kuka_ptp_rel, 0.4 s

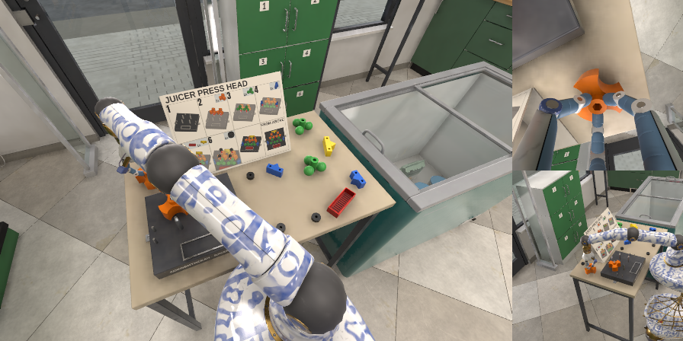R joints -34 64 -18 41 16 77 -16, 627 298 56, 1 -1 -100, 79 62 0, 21, tips 0 -18 146, 15 8 145, -16 10 145. Torso joints 524. Base. Head -21 51. Camera 12 125 692, 59 -22 -78, -35 -94 0

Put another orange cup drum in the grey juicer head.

PTP_REL {A1 -0.90, A2 -5.59, A3 -0.84, A4 5.85, A5 -0.17, A6 0.03, A7 2.64}
GRIP(5.9)
SET_middle({middle_x 0.2, middle_y -1.0, middle_z -0.6})
